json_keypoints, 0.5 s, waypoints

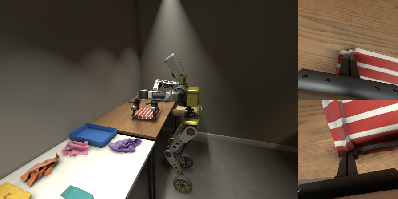R 299 142 867, 0 6 -100, 4 -100 -6, 3. L 539 153 868, 30 8 -95, 6 -100 -6, 2. Base. Camera -75 1284 1430, 33 -90 -29, -94 -34 -3
{"right": {"points": [299.3, 134.5, 986.4, 298.6, 153.4, 867.4, 299.5, 130.8, 865.9]}, "left": {"points": [502.9, 143.8, 981.8, 539.7, 142.0, 867.0, 538.3, 164.1, 868.4]}, "base": [0.0, 0.0, 0.000]}

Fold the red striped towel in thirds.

{"right": {"points": [303.7, 70.2, 1005.1, 301.3, 107.7, 890.5, 302.3, 83.6, 885.3]}, "left": {"points": [506.8, 78.6, 1000.3, 542.4, 96.2, 886.6, 540.2, 115.7, 890.7]}, "base": [-0.1, 0.0, 0.000]}
